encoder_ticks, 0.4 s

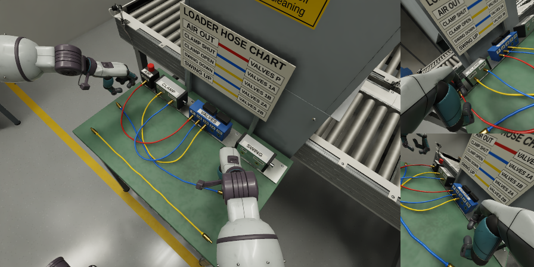R joints 92 56 -72 102 69 -51 15, 781 -217 960, 5 5 -100, 84 53 7, 8, tips 24 38 133, 26 79 135, 8 54 93. L joints 103 65 -88 104 59 -44 36, 787 317 967, 12 -4 -99, -96 27 -13, 8, tips 24 -38 134, 26 -79 135, 8 -55 93. Torso joints 470. Base. Camera 461 -324 1746, 42 29 -86, 65 -76 6
3092,2684,1223,3208,2831,1467,2219,8,24,38,133,26,79,135,8,54,93,3221,2785,1042,3233,2723,1549,2455,8,24,-38,134,26,-79,135,8,-55,93,470,0,0,2048

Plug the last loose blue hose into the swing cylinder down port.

3072,2731,1217,3236,2779,1436,2307,8,24,38,133,26,79,135,8,54,93,3175,2820,1059,3304,2554,1452,2705,8,24,-38,134,26,-79,135,8,-55,93,470,0,0,2048
